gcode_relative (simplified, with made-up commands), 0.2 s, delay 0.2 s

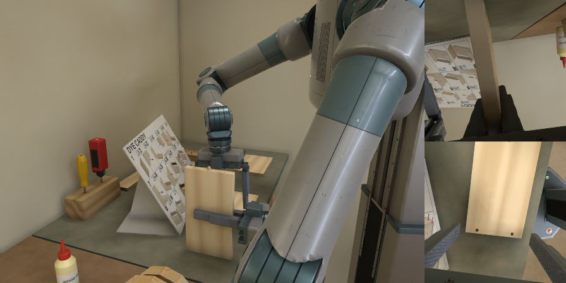R 351 -91 71, -8 2 -100, -96 27 8, 128. L 404 62 119, 96 -27 0, 27 96 0, 15. Base. Camera 318 790 538, 7 -95 -30, -100 -8 0

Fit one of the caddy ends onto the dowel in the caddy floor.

T1 G91 G1 X-0.9 Y-0.1 Z-13.0
T2 G91 G1 X0.0 Y0.0 Z0.0 A0.0 B0.0 C0.0 S0.2
